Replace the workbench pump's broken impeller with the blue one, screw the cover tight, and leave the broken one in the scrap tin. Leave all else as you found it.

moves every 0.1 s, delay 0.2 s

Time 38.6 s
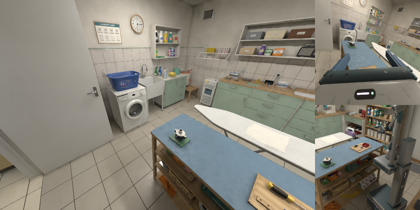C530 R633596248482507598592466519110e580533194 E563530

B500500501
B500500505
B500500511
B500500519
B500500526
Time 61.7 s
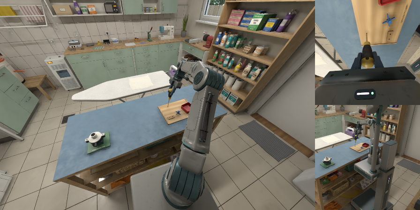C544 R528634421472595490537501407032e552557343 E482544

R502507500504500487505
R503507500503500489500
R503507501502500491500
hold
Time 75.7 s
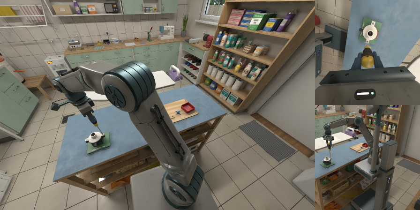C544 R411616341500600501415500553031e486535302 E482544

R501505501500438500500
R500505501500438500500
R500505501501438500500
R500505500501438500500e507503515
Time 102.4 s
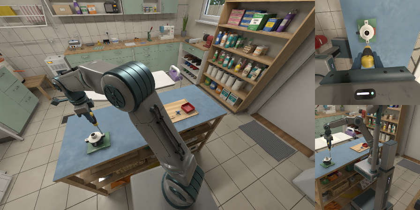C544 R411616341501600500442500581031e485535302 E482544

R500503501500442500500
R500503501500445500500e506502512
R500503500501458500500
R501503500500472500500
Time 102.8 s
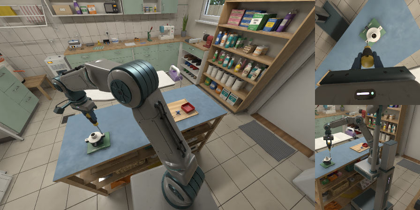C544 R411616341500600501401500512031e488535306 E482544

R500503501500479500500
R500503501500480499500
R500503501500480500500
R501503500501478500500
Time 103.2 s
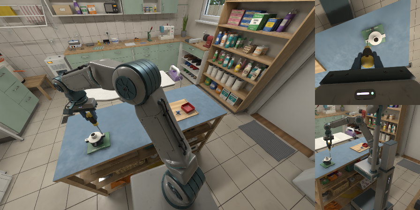C544 R411616342500600501403500477031e489535307 E482544

R500503500501465500500
R500503501501451500500
R500503501500444500500
R500503501500443500500
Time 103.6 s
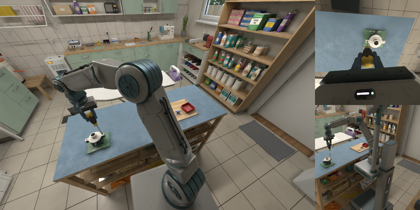C544 R411616341499600501426500433031e490536310 E482544

R500503500501443500500e506506516
R500503500501443501500
R500503501500442501500
R500503501500442501500
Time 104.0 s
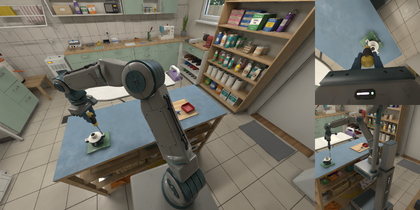C544 R411616341499600500500500400031e493538316 E482544

R500503500500442501500
R500503500500443501500
R500503500500443501500
R500503500500442501500
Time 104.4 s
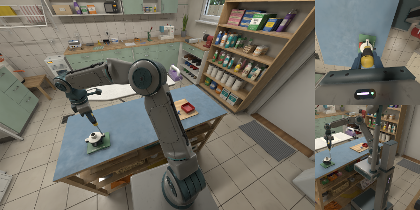C544 R411616341499600499574500433031e495541322 E482544

R500503500500442501500e504513520
R500503501500443501500
R501503501500443501500
R501503500500442501500
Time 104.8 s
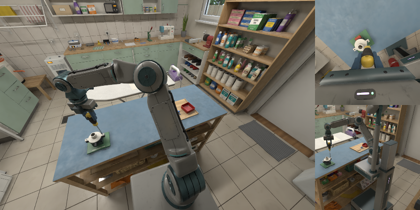C544 R411616341500600498599500510031e496545329 E482544

R501503500500442501500
R501503501500446500500
R501503501499466500500e501513514
R501503501499487500500
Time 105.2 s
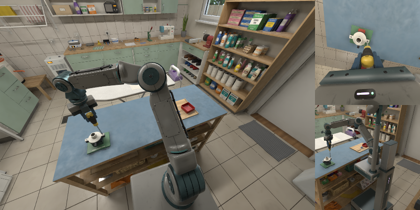C544 R411616341501600499560500580031e497550335 E482544

hold
hold
R500502500
R500500500
R500496500
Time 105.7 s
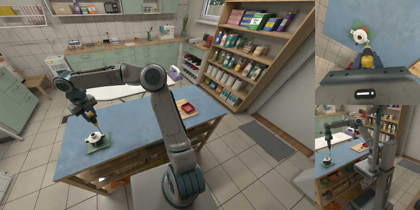C544 R411616341501600499551500586031e497552337 E482544

R501490500
R500483499500504500500
R499480499500510500500
R497482499500521499500
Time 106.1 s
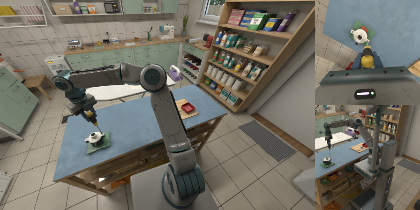C544 R411613341501600498552501586031e498551336 E482544

R495486498500531499500
R493492497501541499500
R492496496501547499500
R491498497501551499500
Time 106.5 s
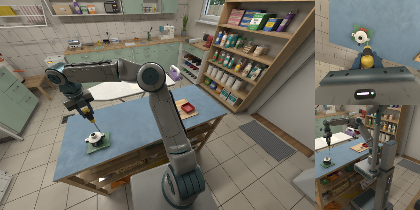C544 R409606341501600498579500562031e495547330 E482544

R491499497501552499500
R492500497501552499500e490496489
R492500498500551499500
R492500499500552499500
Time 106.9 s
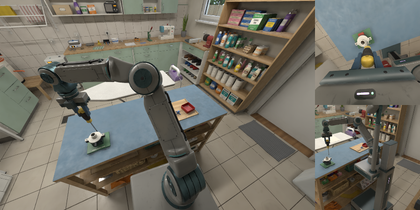C544 R406606339501600499600499491031e491544324 E482544

R492499498500553499500
R493499497501553499500
R493500498501553499500
R493500498500552499500
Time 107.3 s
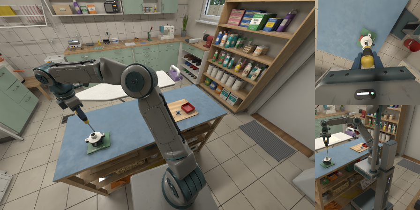C544 R402606338501600499564498424031e486543319 E482544

R493500498500551499500
R494499499501552499500
R494500498501553499500
R494500497500553499500e492501493
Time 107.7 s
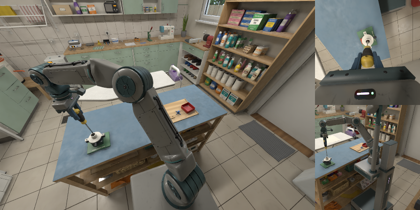C544 R399606338501600499493499400031e482542314 E482544

R494500498500553499500
R495500498500552499500
R495500497501551499500
R495499497501552499500
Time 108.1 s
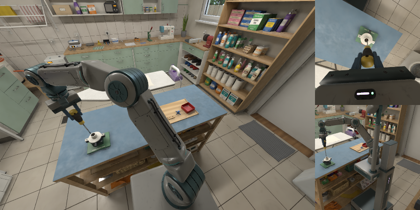C544 R397606337502600499424500435031e478543310 E482544

R494499497501553499500
R494500497501553499500
R495500496501553500500
R495500495501552500500
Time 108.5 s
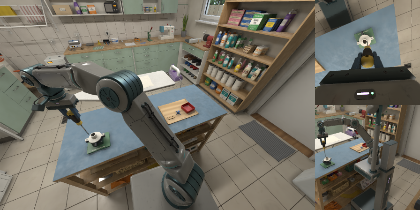C544 R394606336502600499400502507031e475543305 E482544

R495499495501551500500
R494500496500551499500
R494501496500551499500
R494503496501545499500
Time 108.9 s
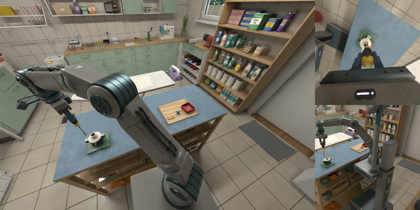C544 R392606334501600499433501574031e472543301 E482544

R496505496501536500500e495502496
R498507498501524500500e498501499
R499508500500513500500
R499506500500506500500
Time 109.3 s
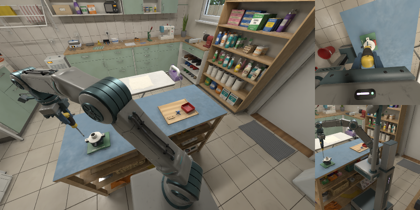C544 R390607332502600499488501599031e469544299 E482544

R500504499
hold
hold
hold
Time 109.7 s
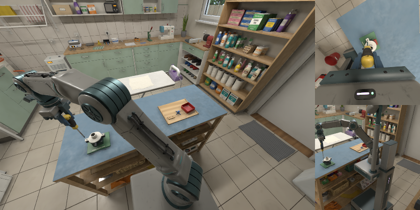C544 R389610332502600499496501600031e469544299 E482544

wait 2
R499502500
R499505500
R499508501
R499510501
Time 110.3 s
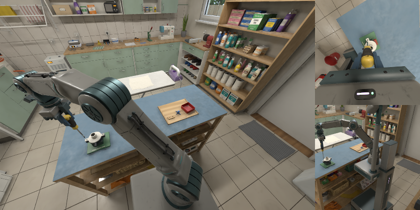C544 R389611332502600499496501600031e469545299 E482544

R500509500
R500508500
R500506500
R500505500
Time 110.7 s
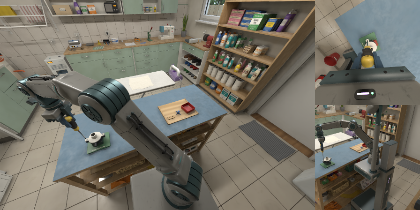C544 R389615332502600499496501600031e468545299 E482544

R500504500
R500503500
hold
hold
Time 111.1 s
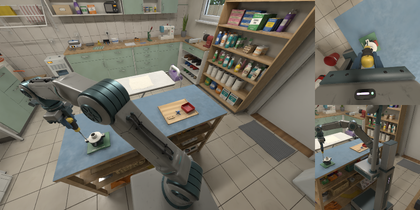C544 R389616332502600499496501600031e467546299 E482544

R500503500500475501500
R501504500500450501500
R501504500500440501500
R500503501500440500500
R500503501500439500500
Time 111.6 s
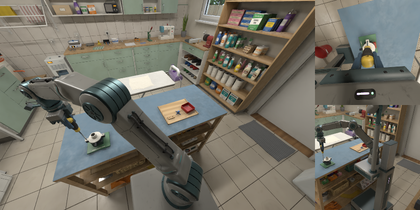C544 R389616332501600501451500587031e469545302 E482544

R500503501500439500500
R500503501500439500500
R500503501500440500500e505504516
R500503501500440500500
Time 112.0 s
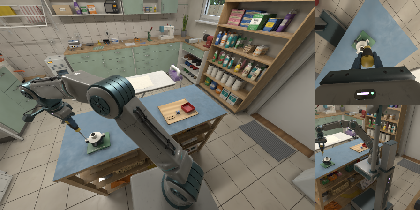C544 R389616332500600501401500517031e471546306 E482544

R500503501500439501500
R500503501500439501500
R499504500500439500500
R499504500500439500500
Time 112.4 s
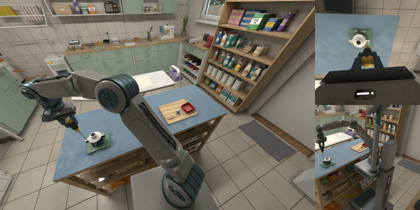C544 R389616332499600501425500434031e473547312 E482544

R500504500500439501500
R500504501500439501500
R500504501500439501500e503510518
R499504501500440501500e502511518
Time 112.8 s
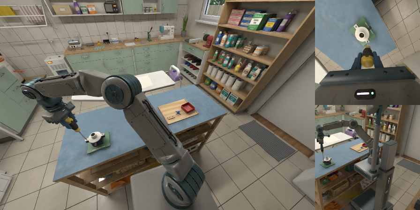C544 R388616332499600500505500400031e475549317 E482544

R500504501500440501500e502510517
R500504500500439501500
R500504500500439501500
R500504501500439501500
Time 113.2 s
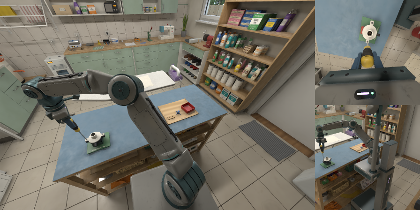C544 R388617332499600499581500442031e475554324 E482544

R500504501499443501500
R500504501499464501500
hold
R500504500500498500500
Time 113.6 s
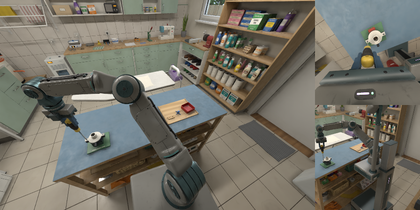C544 R388616332500600499598500521031e475557328 E482544

hold
R499503500
R500498501499500500500
R500492501499504500500
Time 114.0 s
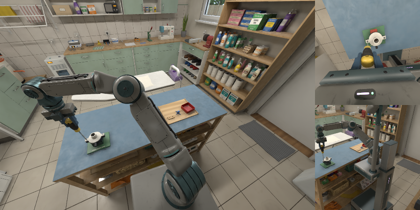C544 R388616332500600499597500526031e475557328 E482544

R500492500499525500500
R500496499500547500500e501492492
R500499500500558499500e501491490
R500500500500560499500
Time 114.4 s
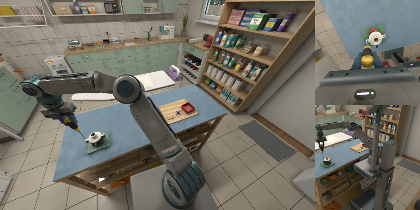C544 R388614332500600498600500501031e476555326 E482544

R500499500500560499500
R500499500500560499500
R500499501500560499500
R500500500500561499500e498493489
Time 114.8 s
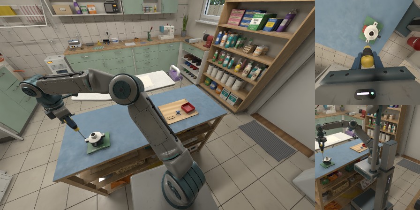C544 R388614332499600499564500423031e475551320 E482544

R500500500500561500500
R501500501500560500500
R501499500499560499500
R501500500499560499500
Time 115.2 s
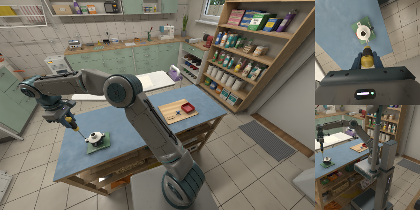C544 R388615332499600501480500402031e475548314 E482544

R500500500500560499500
R501499500500560499500
R501499500500560500500
R501500500500561500500
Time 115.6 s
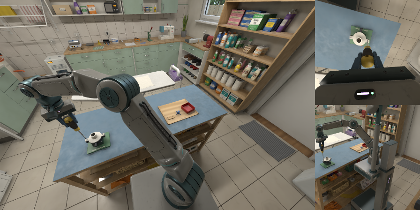C544 R389615332500600501411500454031e472546309 E482544

R501500500500561499500e496500491
R500500500500560499500
R500500500500560500500
R500499499500560500500
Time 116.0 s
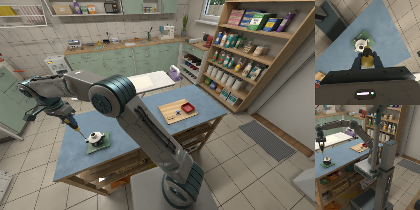C544 R389614332501600501409501541031e470546304 E482544

R501500499500560499500
R500502500500556499500
R500504500500536500500
R500505500
